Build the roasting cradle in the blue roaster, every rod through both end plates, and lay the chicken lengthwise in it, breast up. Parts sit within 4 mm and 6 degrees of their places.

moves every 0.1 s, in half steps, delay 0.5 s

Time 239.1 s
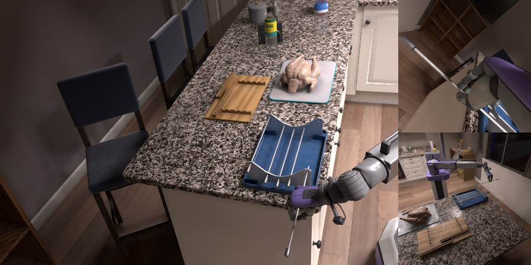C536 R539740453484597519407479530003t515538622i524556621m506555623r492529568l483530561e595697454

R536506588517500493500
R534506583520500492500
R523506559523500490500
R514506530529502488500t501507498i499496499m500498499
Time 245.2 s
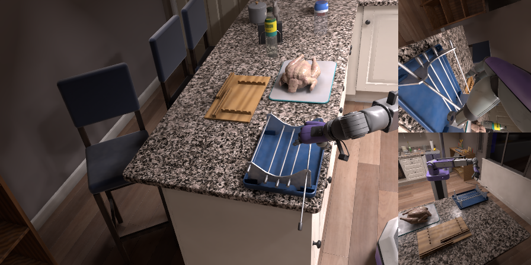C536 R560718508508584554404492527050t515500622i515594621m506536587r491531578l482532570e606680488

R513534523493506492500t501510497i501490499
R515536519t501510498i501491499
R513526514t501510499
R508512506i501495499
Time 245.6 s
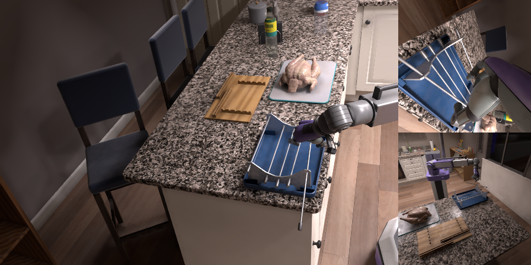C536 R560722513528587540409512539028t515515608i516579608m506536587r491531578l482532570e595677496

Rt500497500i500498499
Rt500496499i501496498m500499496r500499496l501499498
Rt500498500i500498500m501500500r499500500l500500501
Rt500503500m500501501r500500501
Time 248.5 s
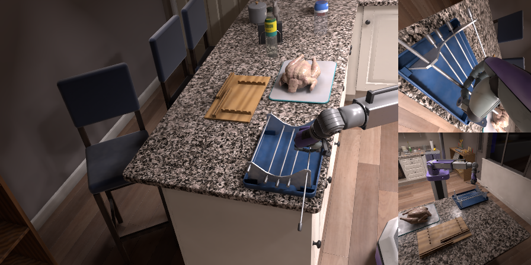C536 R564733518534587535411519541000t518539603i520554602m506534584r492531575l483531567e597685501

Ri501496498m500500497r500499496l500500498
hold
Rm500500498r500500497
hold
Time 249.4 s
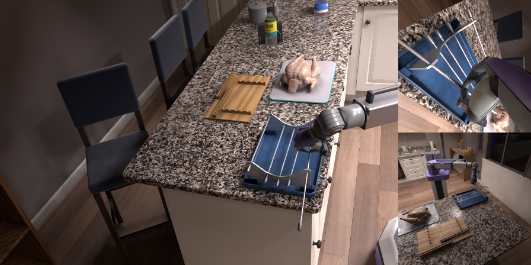C536 R564733518534587535411519541000t518539604i520553603m507532575r492528567l483530559e597685501

R504510505483502507500
R503508506483502507500
R505508507483502507500
R506510510483502507500
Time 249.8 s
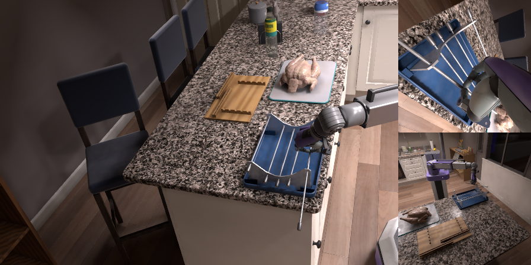C536 R564734518533590530411519541000t517539604i520553603m507532573r492529567l483531559e598685503

R509512514483502507500
R517512533482502509500
R523512555479500510500
R531512570479500510500
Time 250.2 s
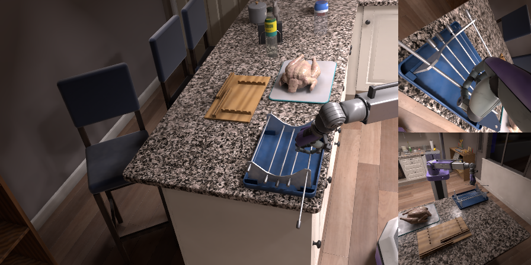C536 R565737519529594519410519540000t517539604i520553603m507532573r492529566l483531558e601686509

R531512575481500506500
R531512575486500506500
R529510571489500503500
R527506561494500503500
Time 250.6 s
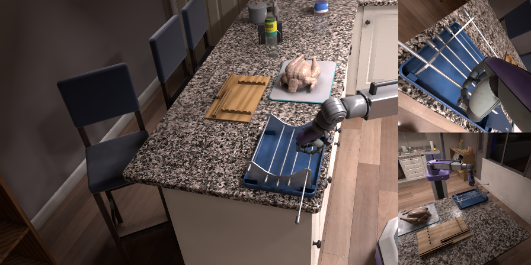C536 R566739521525597508410520539000t517539604i520553603m507532573r492529566l483531558e604687516

R520502549
R514500530
R506498514
hold
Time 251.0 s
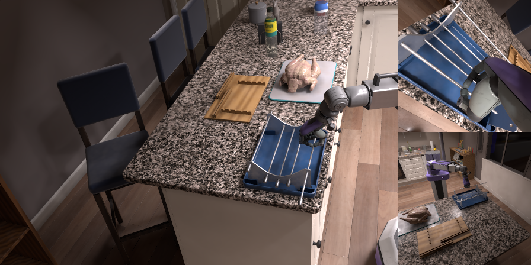C536 R571742535520598495409520536000t518539604i520553603m507532573r492529566l483531558e613689533

hold
hold
R504498502
R505496507
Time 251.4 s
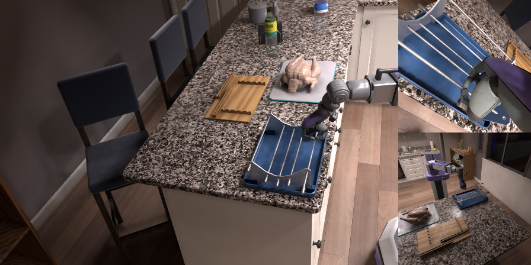C536 R575743544518598492409520536000t518539604i520553603m507532573r492529566l483531558e617690542

R510496519
R514498530
R517498533
R515498532500502500500
R510498521
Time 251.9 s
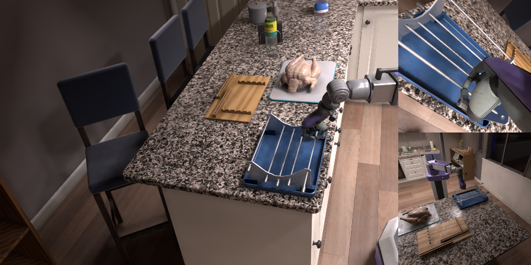C536 R575743545518598493409520536000t518539604i520553603m507532573r492529566l483531558e618690543

Rt501505497r500500498
hold
hold
R506498510503500499500
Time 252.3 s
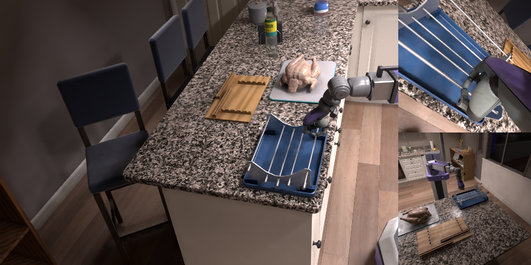C536 R577743550518598493409520536000t518539604i520553603m507532573r492529566l483531558e620690546

R509498518506500497500
R513498527509500496500
R512498529512500495500
R513498527511500497500
R511498522511500497500
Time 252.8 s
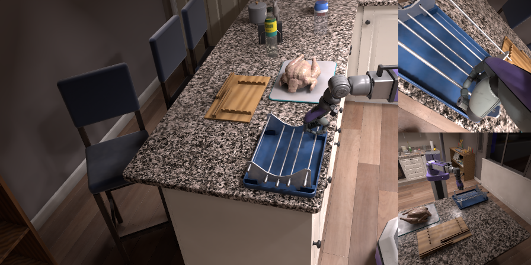C536 R578743552518598493409520536000t518539604i520553603m507532573r492529566l483531558e620690548

R509498514
R503498506t500503498i500498499r500500499
Rt500501499i500499499
Rt500499500i500501500r499500500l499500500
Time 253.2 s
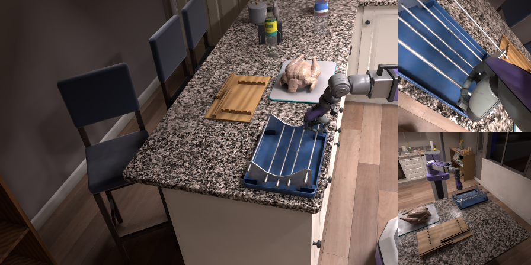C536 R579743556521598498409520537000t518539604i520553603m507532573r492529566l483531558e621690550

Rr499500500l499500500
Rt500498500i500502500m500500501r500500501l500500501
Rt500495500i499506501m500501503r500500503l500501504
Rt500492501i499509502m500500507l501500506
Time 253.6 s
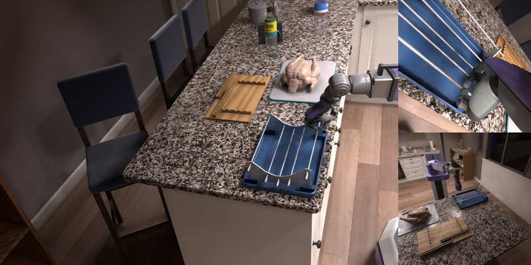C536 R581743559522597502410520538000t518539604i520553603m507532573r492529566l483531558e621690550

Rt500494501i499507502m500502509r500500503l501499507
Rt500498500m500502507r500501503l501500506
Rt500501499m500503506r500501503
Rm500501503r500501503l500501504
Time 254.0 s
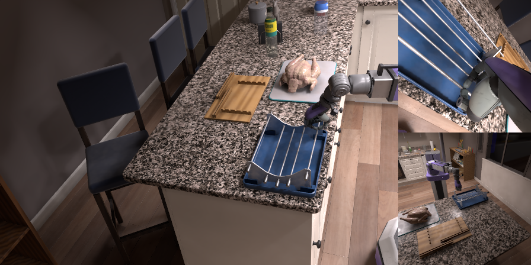C536 R581743559522597502410520538000t518538604i520555603m507532573r492529567l482531559e621690550

Rm500501503r499501503
Rr499501503
Rr500501503l500501502
Rm499501501l500501502
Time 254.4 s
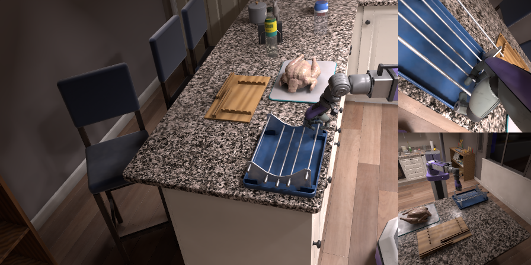C536 R581743559522597502410520538002t518531605i519563605m507534582r492529572l482530565e621690550

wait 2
R499486502
R497472501
R496458500
R495450497
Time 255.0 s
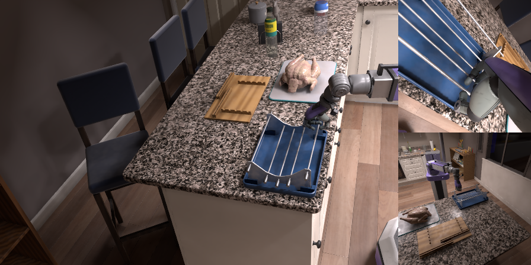C536 R581743559522597502410520538002t518533604i519563605m506536587r492532578l482532570e621690550

R500440496
R503434495
R506442497
R506454497
R505474498
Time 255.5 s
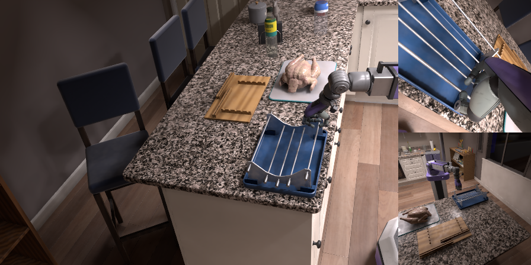C536 R580737559522597502410520538002t518533604i519563605m506536587r492532578l482532570e620685550

hold
hold
R501498503
hold
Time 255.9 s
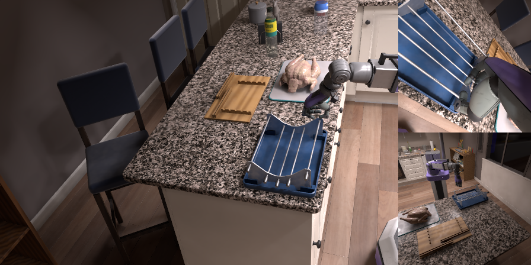C536 R580726558522597502410520538002t518533604i519563605m506536587r492532578l482532570e620676549

Rt500499502i499503501m500501501
Rt500487513i498516505m500508509r499502506l500501502
Rt500463518i499542505m498537526r496520527l498508516
Rt498443505i499556496m497571523r494562536l490541532
Rt496448490i504543491m499581504r494589516l486572519
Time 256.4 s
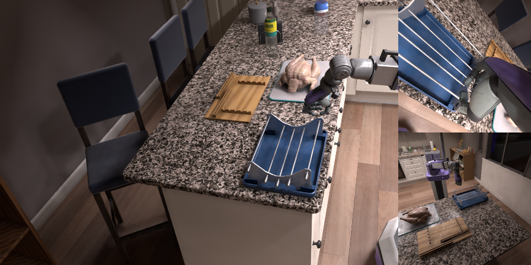C536 R580724558522597502410520538002t518533604i519563605m506536587r492532578l482532570e620675549

Rt496466484i505526489m501557491r498576494l489578489
Rt499486488i504511493r502541485l496549478
Rm500509495r503515490l500521481
Rl501507492
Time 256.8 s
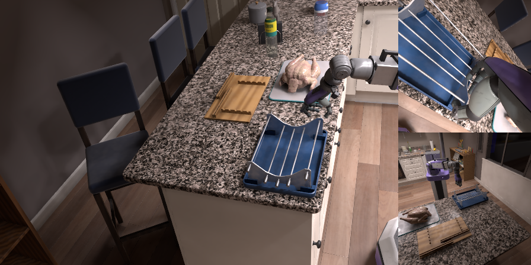C536 R580724558522597502410520538053t518508621i516593612m504559608r489543598l480537582e620675549

R503498511t500503502i500497504m500497504r501494505l502498502
R505498530499500502500t500507504i500493507m500492507r500489509l503494508
R506498557498502504500t500508507i500490509m500489509r500487510l503493509
R509498588497502505500t500510508i500491507m500494505r500495504l502493507
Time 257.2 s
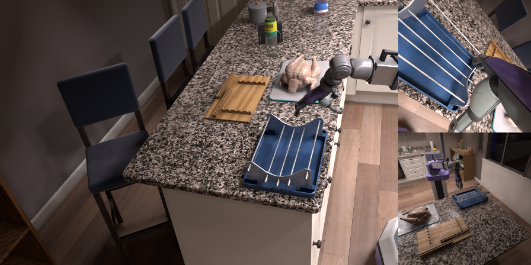C536 R580724558522597502410520538093t515464606i521629600m504630605r486629603l468619583e620675549

R511498609496502507500t500505505m500495504r500496503l501497503
R512498621498502508500i500495503m500496503l500498502
R513498624497504510500t500503501i500497502
R511498623497504510500t500503501
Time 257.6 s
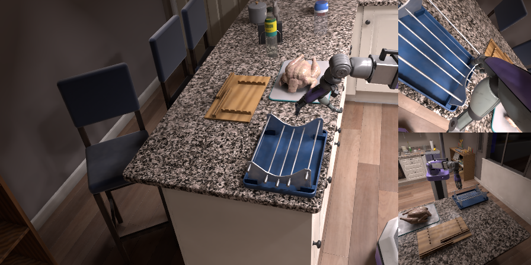C536 R580724561522598502410519538093t515468608i521625604m504626609r488623607l470618585e620675551

R513496624496504507500t500502502i500501500
R513498624496502507500t500502502i500499501m500498501
R513498624498502508500t500499499i500500501m500500501
R513498624498504508500t500500499i500499500m500499500
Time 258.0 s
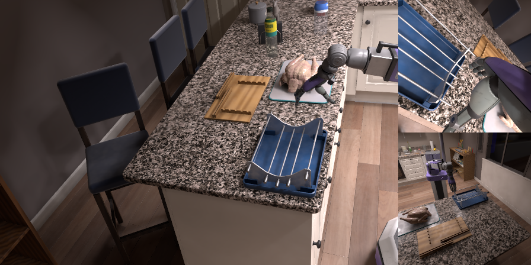C536 R582724582517598499409516539093t515474615i521616611m504618615r488618612l471613589e623675567

R513496624498504508500m500501500
R513498624497504510500
R513498624497504510500
R514498622498504508500
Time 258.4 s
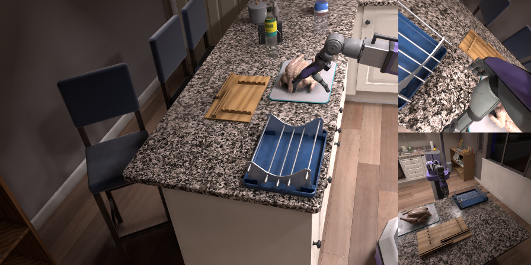C536 R583724606512599496409513540093t515478617i521616612m504616616r488617612l471613590e626675587

R514496622496504507500
R512498621496502507500
R511498623497502510500
R513498624498504508500
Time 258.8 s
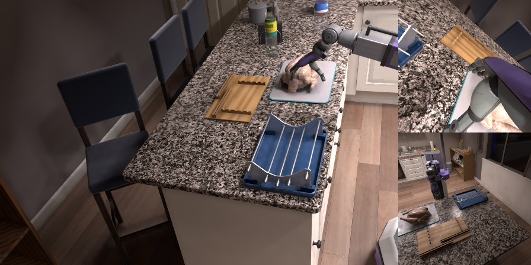C536 R585724630506600493410509542093t515478616i521615611m504617616r488617612l471613590e628676608

R514496622498504508500
R512496616498504508500
R511498600498504508500
R510498577
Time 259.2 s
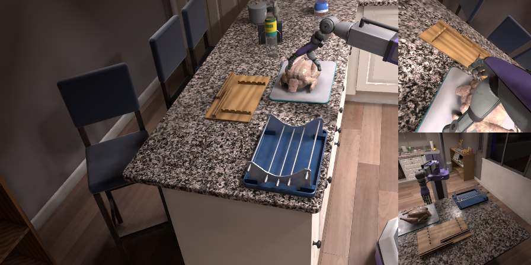C536 R586723653501600490410506544093t515478616i521615611m504618616r488617612l471613590e630676630

R507498548498502504500
hold
hold
hold
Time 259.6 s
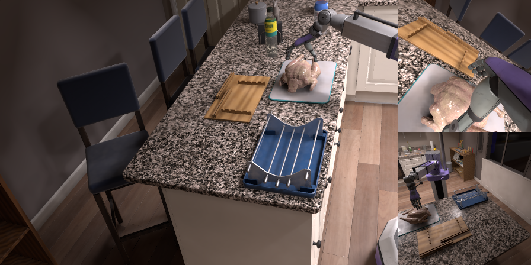C536 R588723679495599488411501546093t515478616i521615611m504618616r488617612l471613590e633677656

hold
R503498499
hold
hold
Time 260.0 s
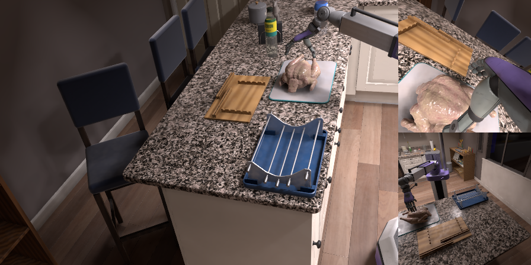C536 R588723685493599487412500547093t515478616i521615611m504618616r488617612l471613590e634677662

R502498496
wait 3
R503512499
R501526498
R501542498
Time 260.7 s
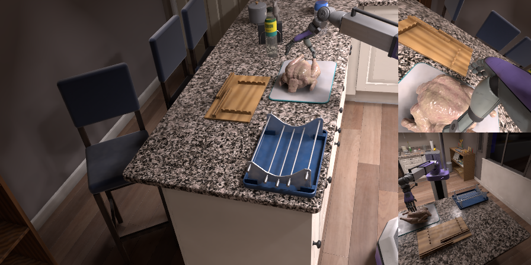C536 R589723685493599487412500547093t515478616i521615611m504618616r488617612l471613590e634678662

R501548498
R501552498
R503550499
R503548499
R503546499
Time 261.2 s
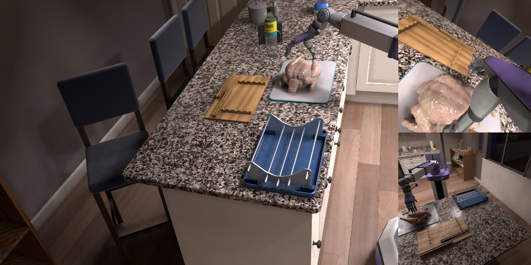C536 R588727685494599487412500547093t515478616i521615611m504618616r488617612l471613590e634681662

R501542498
R501536498
R503520499
hold
